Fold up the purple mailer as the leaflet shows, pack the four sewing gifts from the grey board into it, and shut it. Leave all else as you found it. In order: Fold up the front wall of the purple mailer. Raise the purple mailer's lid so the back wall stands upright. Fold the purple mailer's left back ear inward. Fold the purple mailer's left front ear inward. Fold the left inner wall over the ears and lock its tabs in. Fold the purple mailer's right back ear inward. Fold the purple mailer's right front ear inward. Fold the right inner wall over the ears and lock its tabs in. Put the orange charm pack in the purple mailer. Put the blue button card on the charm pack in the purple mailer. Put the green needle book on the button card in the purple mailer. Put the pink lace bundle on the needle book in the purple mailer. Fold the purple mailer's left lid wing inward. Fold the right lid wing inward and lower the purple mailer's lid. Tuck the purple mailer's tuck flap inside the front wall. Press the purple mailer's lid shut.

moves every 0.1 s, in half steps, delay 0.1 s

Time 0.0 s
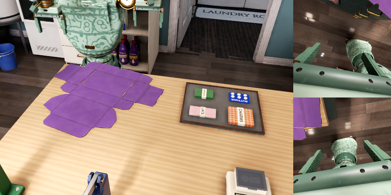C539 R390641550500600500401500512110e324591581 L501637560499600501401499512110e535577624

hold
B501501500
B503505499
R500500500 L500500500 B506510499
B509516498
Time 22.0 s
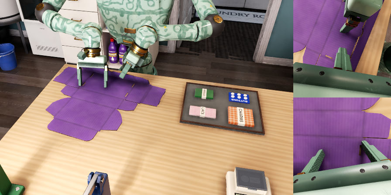C539 R443674489497593465400501510100e386618551 L473661486453587488505517598000e566617519

L505498417514432496530
L505504417513432498500
L506508416510432501512
L506512416509432502500
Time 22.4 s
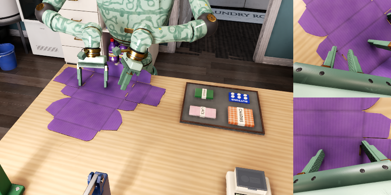C539 R443674489497593465400501510100e386618551 L475662467464590475455507589040e558615516

L506516416506430505510
L505520417503430508500
L507524419502432510510
L507528419499432510500
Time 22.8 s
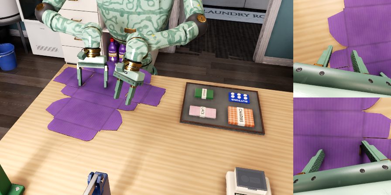C539 R443674489497593465400501510100e386618551 L476666449475590463416499555060e546614514

L506530423498438511500
L504520453496462507500
L500508484497486503500
hold
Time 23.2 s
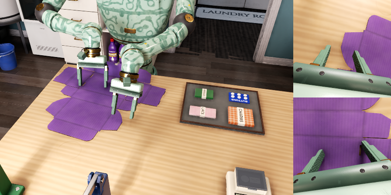C539 R443674489497593465400501510100e386618551 L477670439483588456404494527060e537614514

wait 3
L500502500
hold
L500502500
hold
hold
R501500508503494500500
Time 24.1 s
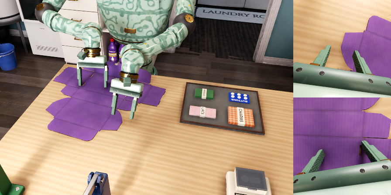C539 R443674489497593465400501510100e386618551 L477670439483588456404494527060e537614514

R501474511502488501477
R496440520492472509500
R493420536484454515460 L500494506500500500505
R495420546483446517479 L497480521501502498500
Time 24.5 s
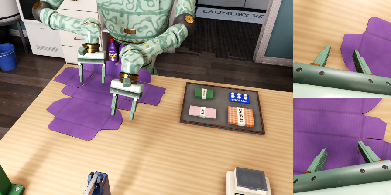C539 R443665492499592461400496495063e380614553 L477670439483588456404494527060e537614514

R501430548482444518478 L492468540503502497511
R515454556480442520500 L488472566505504494500e528502501
R529476564480442520482 L484484589508506494510e529506504
R533488566480442520500 L480490599508506494500
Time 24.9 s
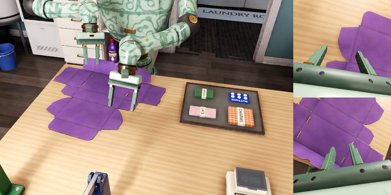C539 R444652503506585448413479455022e372610558 L475665450484590459404497529086e544615514

R535496564480442520490 L479496601508506494511
R536506563480442517500 L479510601509506492500
R535516557481444516494 L482522595509506492503
R530528545484452515500 L486538572507504495500
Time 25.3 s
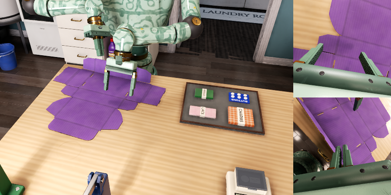C539 R452652517519578440445458428000e369613563 L470665472487593465406499534100e545619517

R523536528487462512500e494508513 L492550543505502497500
R513546509491474508500 L496548520
R505550494496484505500 L500536506
R502532494499492502500 L502522501
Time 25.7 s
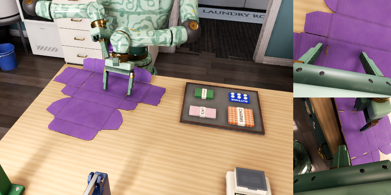C539 R456661522528574439469447421000e369615566 L469674480488594468406500535099e545623520

hold
R497502497
hold
R498498496503500500500
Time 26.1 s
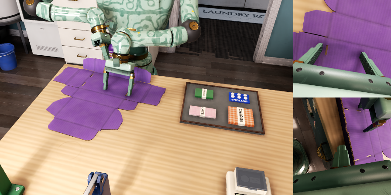C539 R456664521530574440471447420000e368615566 L469674480487594467406499535099e545624520

R495492485514500496500 L502524501501500498500
R490488475523500491500 L502526501503500500500
R488488468526500491500
R487492463525500492500
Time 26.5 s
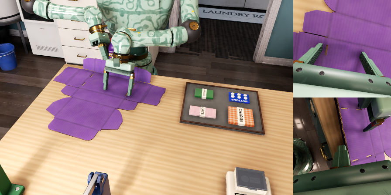C539 R455662518533579449469458415000e367608563 L469674480487593467406499535099e545624520

R486500461521500491500
R486508461517500493500
R486518461512500495500
R486526464508500497500
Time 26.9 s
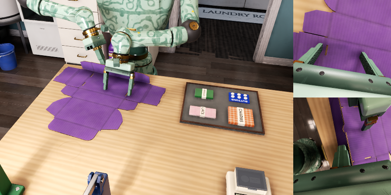C539 R452663510538584461467473409000e366604561 L469674480487593467406499535099e545624520

R488534471
R490538478
R493530486
hold
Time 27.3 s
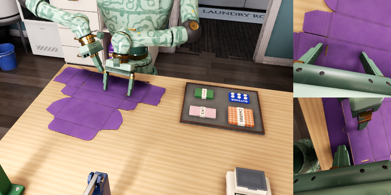C539 R451667506540584463467475409000e367605560 L469674480487593467406499535099e545624520

hold
hold
hold
hold
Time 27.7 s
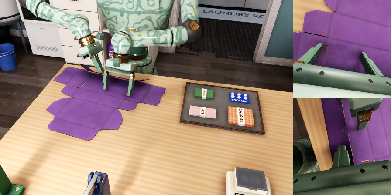C539 R451667505539584463467475409000e367605560 L469674480487593467406499535099e545624520

hold
hold
hold
hold
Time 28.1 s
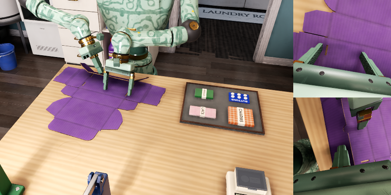C539 R451668505539584463467475409000e367605560 L469674480487593467406499535099e545624520

hold
hold
hold
hold
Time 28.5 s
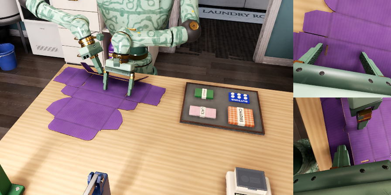C539 R450668505539584463467475409000e367605560 L469674480487593467406499535099e545624520

hold
hold
hold
hold
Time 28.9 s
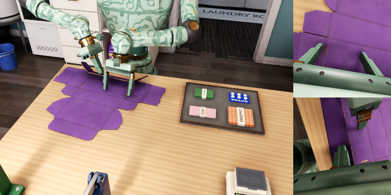C539 R450668505539584463467475409000e367605560 L469674480487593467406499535099e545624520

hold
hold
hold
hold
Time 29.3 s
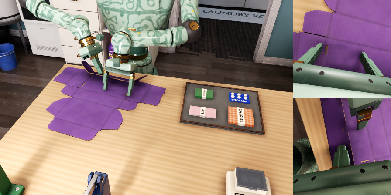C539 R450668505539584463467475409000e367605560 L469674480487593467406499535099e545624520

hold
hold
hold
hold
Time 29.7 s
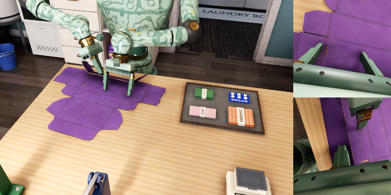C539 R450668505539584463467475409000e367605560 L469674480487593467406499535099e545624520

hold
R497518495
hold
R502496513500500503500
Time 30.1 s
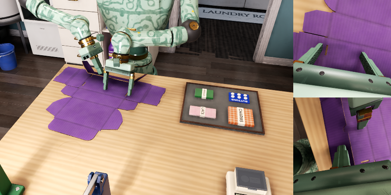C539 R450668505539584463467475409000e367605560 L469674480487593467406499535099e545624520

R511474533497500503500
R516462546492500503500e490488505
R513454543488502505500e492488503
R497446516495506503500e490478502
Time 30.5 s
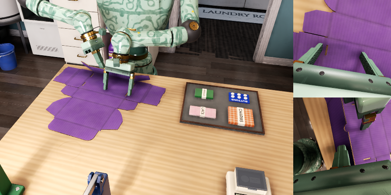C539 R453662512537583459467470410000e365603561 L469674480487593467406499535099e545624520

R479442485504514498512
R459462449515536495500
R443490425523556491510
R437504411523564488500
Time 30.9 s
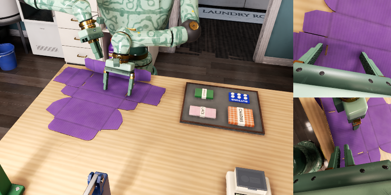C539 R446652506530585457449476417022e364597560 L469674480487593467406499535099e545624520

R435510410520566489510
R437518411518568492500
R438524412515568492510
R438528412512568492500
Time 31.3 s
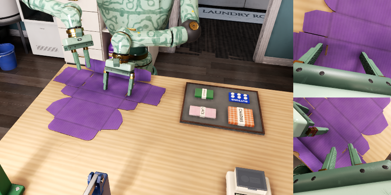C539 R433655487516590459413493451042e369597554 L469674480487594467406499535099e545624520

R437534414509568492509
R437542417507566492500
R439546418504564493509
R443550419501564493500e558516460
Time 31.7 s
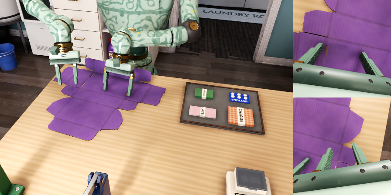C539 R419662469502592462400502500060e378600547 L469674480487594467406499535099e545624520

R448548426498558496500
R467530453498536499500
hold
hold
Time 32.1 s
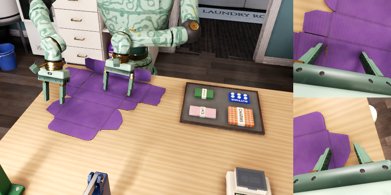C539 R410670456492593464406506535060e388602542 L469674480487594467406499535099e545624520

hold
R500504497
hold
R501506498
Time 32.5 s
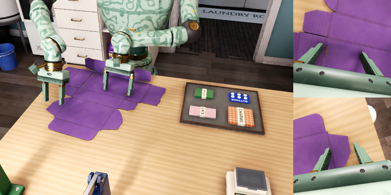C539 R410670456492593463406505534060e388602542 L469674480487594467406499535099e545624520

R503514497 L502528501
R501520496
R501520496
R501516496
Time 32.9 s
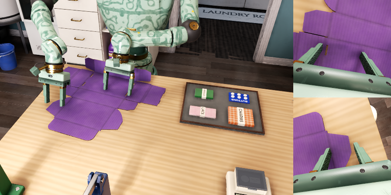C539 R411673456492593463406505534060e389604541 L469674480487593467406499535099e545624520

hold
hold
R502504494
R505504491
